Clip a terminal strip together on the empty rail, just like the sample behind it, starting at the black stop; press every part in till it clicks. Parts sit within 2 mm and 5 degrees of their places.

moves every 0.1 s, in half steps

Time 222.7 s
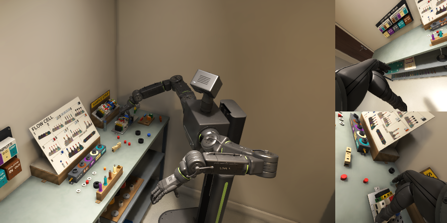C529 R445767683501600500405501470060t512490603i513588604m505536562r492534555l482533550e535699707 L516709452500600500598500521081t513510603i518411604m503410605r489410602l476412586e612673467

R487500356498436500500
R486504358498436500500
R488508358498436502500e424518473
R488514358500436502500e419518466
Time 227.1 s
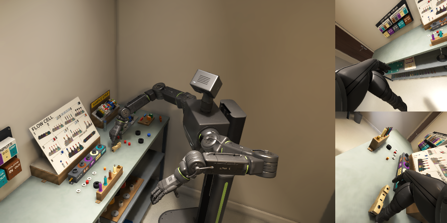C529 R440781635500600500451500413060t512490603i513588604m505536562r492534555l482533550e507710693 L516709451500600500598500521081t513510603i518411604m503410605r489410602l476412586e612673467

R502536502
R502536502
R502530500
R500522500t500506501i500497501
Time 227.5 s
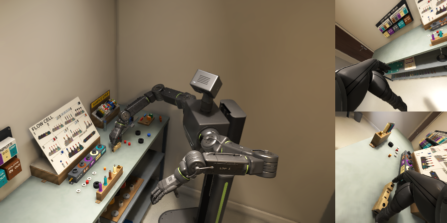C529 R440787635500600500451500413059t512490603i513588604m505536562r492534555l482533550e506712692 L516709451500600500598500521081t513510603i518411604m503410605r489410602l476412586e612673467

Rt500509501i500495501
R502508500i500495501
Rt500502501i500498501
Rt500509502i500492502m500500499r500500499l500500499
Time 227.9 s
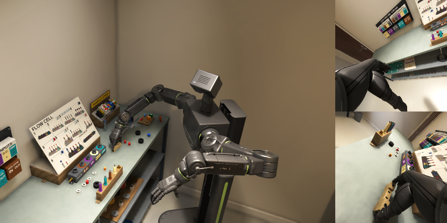C529 R440788634499600500451500413054t512494604i513585605m505536562r492534555l482533550e506713692 L516709451500600500598500521081t513510603i518411604m503410605r489410602l476412586e612673467

R502502502t500517503i500486503m501500497r500500497l500500498
Rt501522502i500481503
Rm500500497l501500498
Rm500500497r500500498l501501498
Rr500500498
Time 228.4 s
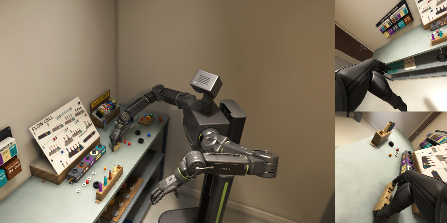C529 R440788634499600500451500413052t513496605i512584606m505536558r492534552l482534547e506713692 L516709451500600500598500521081t513510603i518411604m503410605r489410602l476412586e612673467

Rm500500497r500500498l500500498
R502492502
R502474502m500500497r500500498l500500498
R502444509500502500500
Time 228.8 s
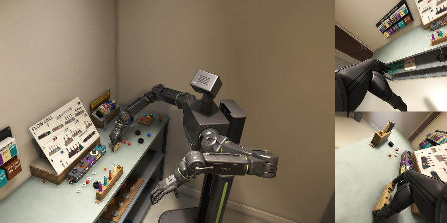C529 R440786635499600500451500413051t513496605i512583606m505537555r492534550l482534545e506712692 L516709451500600500598500521081t513510603i518411604m503410605r489410602l476412586e612673467

R504412517500506500500
R508396539500516500500m500501498r500501498l500501498
R512394568500528500500
R515406598500540500500
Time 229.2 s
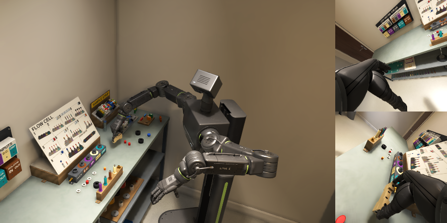C529 R441771642499600501442500418052t513496605i512583606m505537553r492535548l482535543e512707697 L516709451500600500598500521081t513510603i518411604m503410605r489410602l476412586e612673467

R518424621500550500500
R519442635500556500500t499520501r499501499
R519458644500558498500
R521468648500560500500
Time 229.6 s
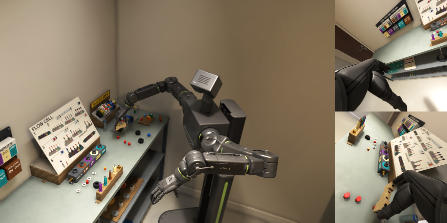C529 R443762663500600501421500439052t512496604i512583606m505537553r491536547l482535543e526701704 L516709452500600500598500521081t513510603i518411604m503410605r489410602l476412586e612673467

R521478648500560500500
R520486650500562500500
R520492650500562500500e562490514
R522498650502562500500e553494510
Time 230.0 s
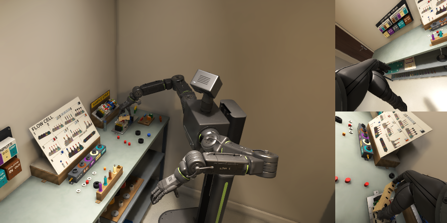C529 R446760687500600500405500469052t511496604i512583606m505537553r491536547l482535543e538698708 L516709452500600500598500521081t513510603i518411604m503410605r489410602l476412586e612673467

R522504650502562500500e545496508
R522510650502562500500t502520502r500501500e533496507
R522518650502562500500
R521530646502560500500
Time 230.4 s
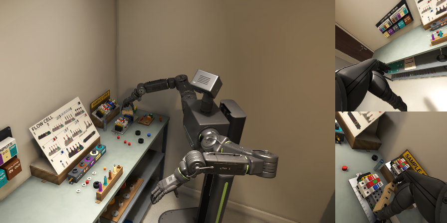C529 R449762711500600500400500503052t512495604i512583606m505537553r491536547l482535543e544698709 L516709452500600500598500521081t513510603i518411604m503410605r489410602l476412586e612673467

R520544642502558500500
R518562625502550500500
R513580597502540500500
R510588564502528498500
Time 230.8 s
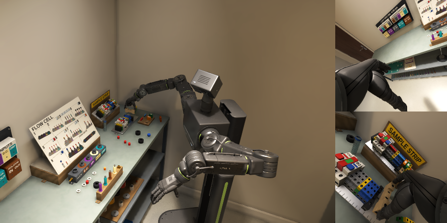C529 R452772730500600500404500530052t512495605i512583606m505537553r491536547l482535543e542698708 L516709452500600500598500521081t513510603i518411604m503410605r489410602l476412586e612673467

R506580536
R503560515
R501534504
hold
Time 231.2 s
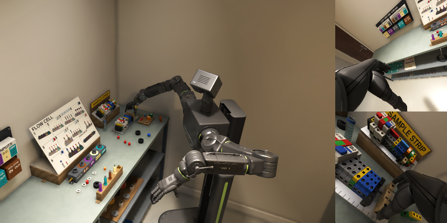C529 R452781733501600501406500534052t512495605i512583606m505537553r491536547l482535543e537700707 L516709452500600500598500521081t513510603i518411604m503410605r489410602l476412586e612673467

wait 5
R500498498
hold
hold
hold
Rt500521502
hold
R502498498
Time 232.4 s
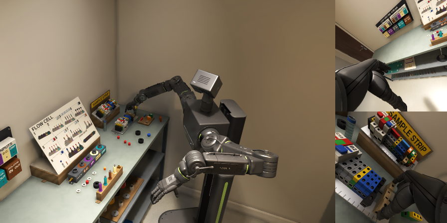C529 R452781733501600501406500534052t512495605i512583606m505537553r491536547l482535543e536701707 L516709452500600500598500521081t513510603i518411604m503410605r489410602l476412586e612673467

hold
hold
hold
R499502494499502504500
R496506489499502506500
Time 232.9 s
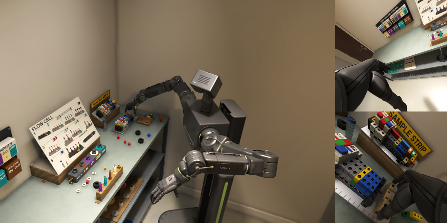C529 R452781732500600501406500534052t512495605i512583606m505537553r491536547l482535543e536701707 L516709452500600500598500521081t513510603i518411604m503410605r489410602l476412586e612673467

R495508485
R495508485
R495508487
R496506489
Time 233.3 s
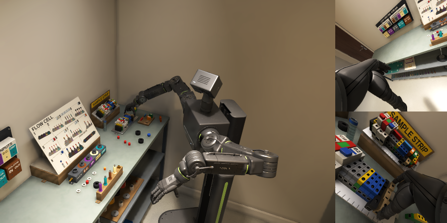C529 R451783730498600501406498535052t512495605i512583606m505537553r491536547l482535543e536701707 L516709452500600500598500521081t513510603i518411604m503410605r489410602l476412586e612673467

R500508492
R501510494
R500512498
R500512498
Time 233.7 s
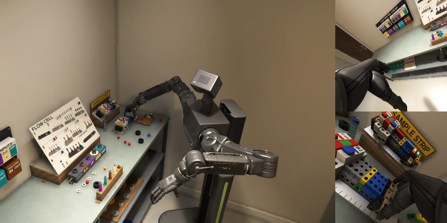C529 R451785729498600501406498535052t512495605i512583606m505537553r491536547l482535543e535701707 L516709452500600500598500521081t513510603i518411604m503410605r489410602l476412586e612673467

hold
Ri502484503
hold
hold
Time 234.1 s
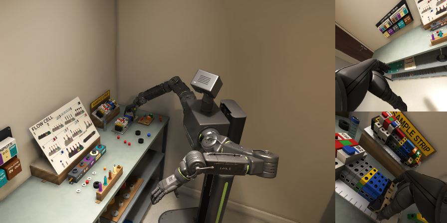C529 R451785729498600501406498535052t512495605i512583606m505537553r491536547l482535543e534702707 L517709451500600500598500521081t513510603i518411604m503410605r489410602l476412586e612673467

R502514500t501534500i502471502m500500501
R502522502t502547495i503457498
R503528503t503549494i503456497
R503534503t504548495i504454497
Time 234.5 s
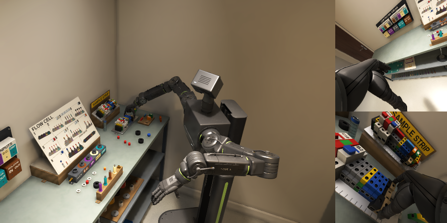C529 R451785729497600501406497535050t511497605i512583606m505537553r491536547l482535543e534702707 L517709451500600500598500521081t513510603i518411604m503410605r489410602l476412586e612673467

R501536504m500500499
R501538506t504546494i504454496
hold
hold
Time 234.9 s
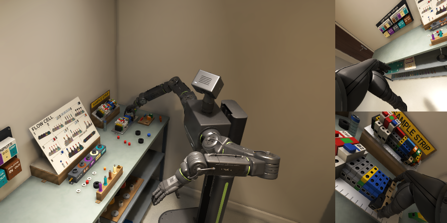C529 R451786729498600501407497535049t512498605i513583605m505537553r491536547l482535543e533702706 L517709451500600500598500521081t513510603i518411604m503410605r489410602l476412586e612672467

R499534504
hold
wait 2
R497518503
R497504503t502534498i501465500
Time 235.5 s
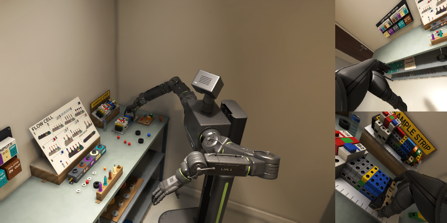C529 R451786729498600501406498535049t512499605i513584605m505537553r491536547l482535543e533702706 L517709451500600500598500521081t513510603i518411604m503410605r489410602l476412586e612673467

R495500503t500511501i500488502
R496498501t500499500i500501500
R498498502
R500498500t500501501i501503500
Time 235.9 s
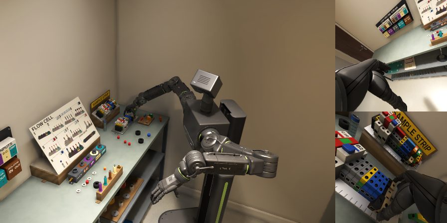C529 R451786729499600501406499535054t512494604i513585605m505537553r491536547l482535543e534702707 L516709452500600500598500521081t513510603i518411604m503410605r489410602l476412586e612673467

Rt500501501i501502500
Rt500499500i500503499m500500502r500499501l500500501
Rt501498499m500499505r500500503l501498502
Rt501498499m500500506r500499504l500498505
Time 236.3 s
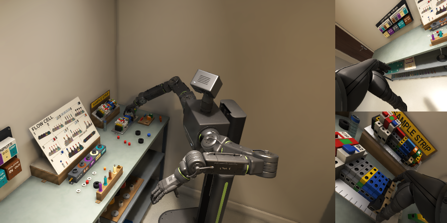C529 R451785729498600501406498535058t512492604i513588604m505537554r491536548l482534544e534702707 L516709452500600500598500521081t513510603i518411604m503410605r489410602l476412586e612673467

Rt501497499m500500505r500497504l500499503
Rt501498500m500500505r500498504l500500502
Rt500499500r500499504l501500501
Rl501500501
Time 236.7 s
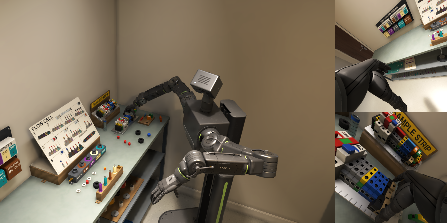C529 R451785729498600501406498535061t513489603i513588604m505537561r491534554l482533547e534702707 L516709452500600500598500521081t513510603i518411604m503410605r489410602l476412586e612673467

Rm500500501l500500501
R502490502500502500500m500500501r500500501l500500501
R503474507500508500500l500500501
R507460516500518500500l500500501
R510454527500532500500l500500501
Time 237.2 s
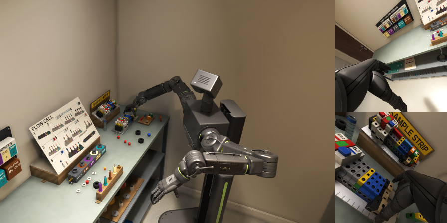C529 R451783730499600501407498537060t513490603i513588604m505537562r491534555l482533549e536701707 L516709452500600500598500521081t513510603i518411604m503410605r489410602l476412586e612673467

R511456541500546500500t500505501i499491501l501500501
R514462550500558500500t500511501
R514470556500566500500t500512501i500492501
R515478561500568500500t500506500i500494500
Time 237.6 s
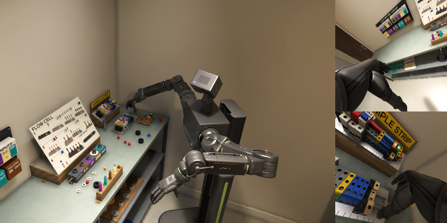C529 R453776738499600501422499562047t513499605i512580605m505537562r491534555l482533550e537700707 L516709452500600500598500521081t513510603i518411604m503410605r489410602l476412586e612673467

R517484561500570500500t500505500
R517488561500570500500t500510500i500489500m500500499
R517492561500570500500t500502500i500499500m499500500
R517494561500570500500m500500501
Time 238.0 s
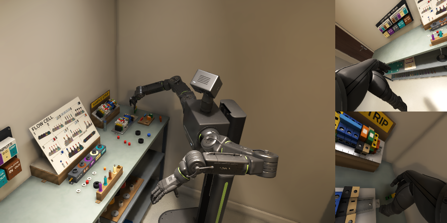C529 R455774747499600500451499587034t513507605i513571605m505537562r491534555l482533550e534701707 L516709452500600500598500521081t513510603i518411604m503410605r489410602l476412586e612673467

R517496561500570500500m500500501
R517498561500570500500
R516502557500566500500
R515504552500562498500
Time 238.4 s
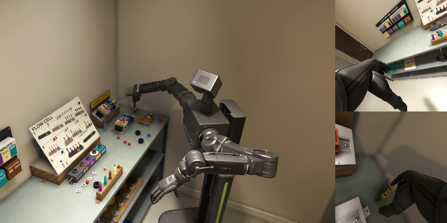C529 R458774757499600500487500599040t513504605i513575605m505537563r491534555l482533550e526704704 L516709452500600500598500521081t513510603i518411604m503410605r489410602l476412586e612673467

R513508544500552498500e429526468
R511510535502540498500e437522468
R507508524502526500500
hold
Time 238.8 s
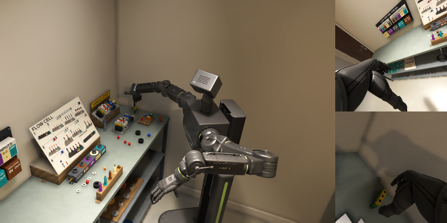C529 R459776764500600500512500599040t513503604i513575605m505537563r491534555l482533550e516708699 L516709452500600500598500521081t513510603i518411604m503410605r489410602l476412586e612673467

hold
hold
hold
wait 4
R502506498500502500500
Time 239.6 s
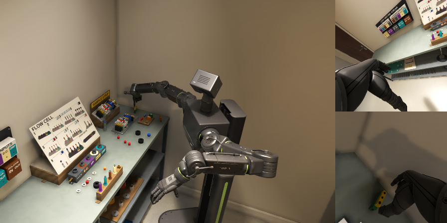C529 R459776764500600500515500599040t513503604i513575605m505537563r491534555l482533550e515708698 L516709452500600500598500521081t513510603i518411604m503410605r489410602l476412586e612673467

R502514498
R502524498500504500500
R502532498
R502536500
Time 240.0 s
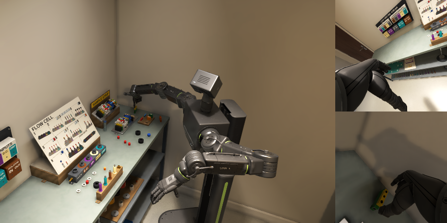C529 R459779764500600500516500599040t513503604i513575605m505537563r491534555l482533550e513710697 L516709452500600500598500521081t513510603i518411604m503410605r489410602l476412586e612673467

R502534500t500503500i500497500
R502528498t500505500i500495500
R502520498i500495500
R502512500t500504500i500495500
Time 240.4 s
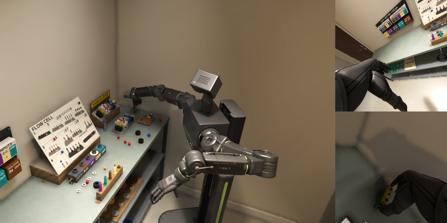C529 R459784764500600500517500599035t513507604i513572605m505537563r491534555l482533550e510714694 L516709452500600500598500521081t513510603i518411604m503410605r489410602l476412586e612673467

R502506500t500503500i500495500
Rt500503500i500495500
Rt500504500i500495500
Rt500504500i500495500
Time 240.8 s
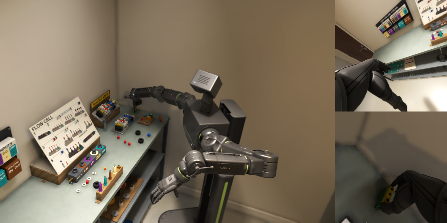C529 R459785764500600500517500599028t513511605i513565605m505537563r491534555l482533550e509716693 L516709452500600500598500521081t513510603i518411604m503410605r489410602l476412586e612673467

Rt500501500i500499500
Rt500507499i501493499m500500499r500500499
Rt501514498i502486497m500500497r500500498l500500498
Rt501518497i502482496
Rm500500497r500500497
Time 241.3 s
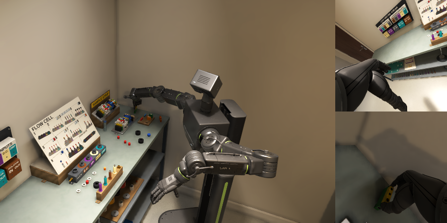C529 R459785764500600500517500599026t513512604i513564605m505537561r492534554l482533549e509716693 L516709452500600500598500521081t513510603i518411604m503410605r489410602l476412586e612673467

R500490498498498500500t501519497i501481496m500500497l501500498
R501474494498494500500i502482496r500500498
R499460487500484500500m500500497r500500498l501500498
R499450477500468500500
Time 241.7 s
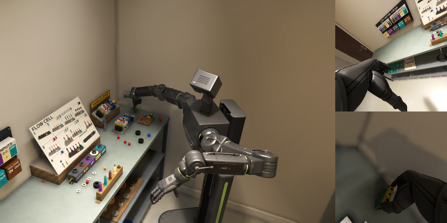C529 R459783764501600500514500599025t513512604i513563605m505537557r492533551l483533546e512712696 L516709452500600500598500521081t513510603i518411604m503410605r489410602l476412586e612673467

R496452464500452502500m500500497r500500498l500500498
R493458456500440502500
R490468451500434502500m500500498r500500498l500500498
R491476449500430500500
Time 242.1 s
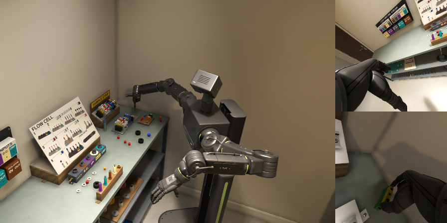C529 R458777759500600500490500599025t513512604i513563605m505537555r492533550l482533545e525704704 L516709452500600500598500521081t513510603i518411604m503410605r489410602l476412586e612673467

R491482449500430500500m500501498r500501499l500501499
R491488449500428500500
R491492449498428502500
R491494449498428502500
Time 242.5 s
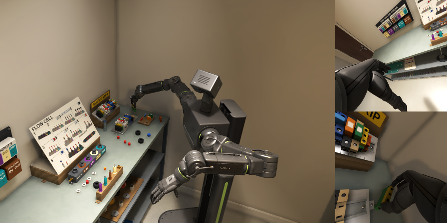C529 R456774750501600501448500586026t513512604i513563605m505538553r492534548l482534543e534701707 L516709452500600500598500521081t513510603i518411604m503410605r489410602l476412586e612673467

R490498451498430502500t502519496r500501499l500501499
R490502451500430502500
R490506453500432502500
R491510457500438500500
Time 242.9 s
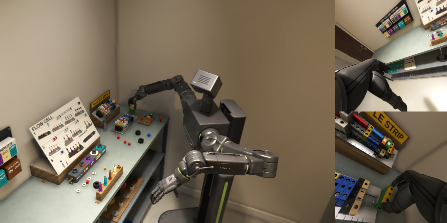C529 R454774742500600500420500560025t513512604i513563605m505538553r492535547l482535543e538699708 L516709452500600500598500521081t513510603i518411604m503410605r489410602l476412586e612673467

R494514464500448500500r499501499
R494520470500460500500
R498520481500472502500
R500514490
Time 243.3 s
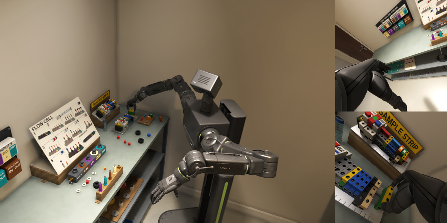C529 R453777737500600500408500539025t513512604i513563605m505538553r491536547l482535542e538700708 L516709452500600500598500521081t513510603i518411604m503410605r489410602l476412586e612673467

hold
hold
hold
hold
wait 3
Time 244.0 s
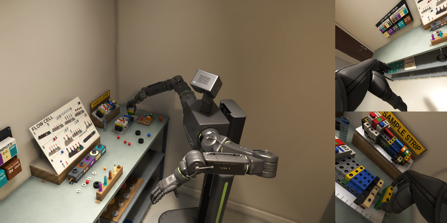C529 R453778736500600500406500535025t513512604i513563605m505538553r491536547l482535542e538700708 L516709452500600500598500521081t513510603i518411604m503410605r489410602l476412586e612673467

R500502492500502500500
R497506485500506502500
R496508483
R496508483
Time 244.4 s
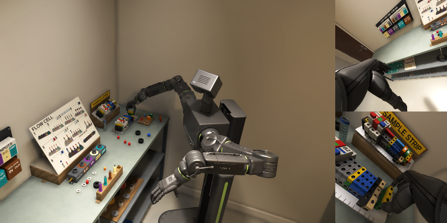C529 R452779734499600500407499537025t513512604i513563605m505538553r491536547l482535542e537700708 L516709452500600500598500521081t513510603i518411604m503410605r489410602l476412586e612673467

R497506485
R497506487
R498506491
R501510496
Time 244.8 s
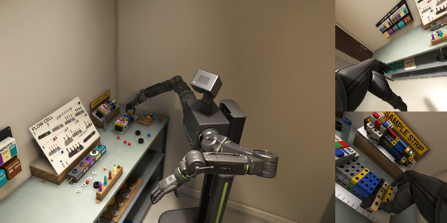C529 R452781733499600500407499538025t512512604i513563605m505538553r491536547l482535542e537700707 L516709452500600500598500521081t513510603i518411604m503410605r489410602l476412586e612673467

R500512498t503519497i501482496
R502512498
R502510498
hold
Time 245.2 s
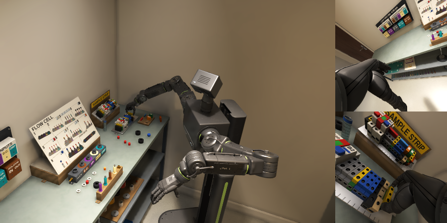C529 R452782733498600500407499537025t512512604i512563605m505538553r491536547l482535542e536701707 L516709452500600500598500521081t513510603i518411604m503410605r489410602l476412586e612673467

R502506500
hold
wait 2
R502514500t505529492i504472491m500500501r500500501l500500501
R502520502t507541484i507462483
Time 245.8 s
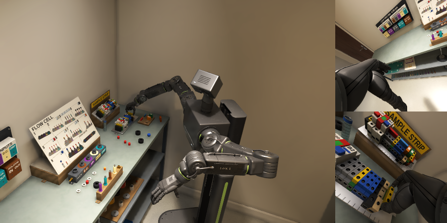C529 R452782732498600500407498537025t512512604i511563605m505538553r491536547l482535542e536701707 L517709451500600500598500521081t513510603i518411604m503410605r489410602l476412586e612673467

R503526503t507542484i508461483
R503530503t507543483i508460482r500501499
R503534505t505542483m500500499
R501534504
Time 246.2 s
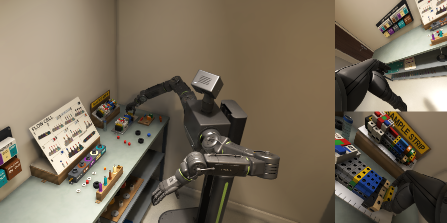C529 R452782732498600500407498538024t512515604i511565605m505538553r491536547l481535543e535701707 L517709451500600501598500521081t513510603i518411604m503410605r489410602l476412586e612673467

R501534506
hold
hold
hold
R499520506
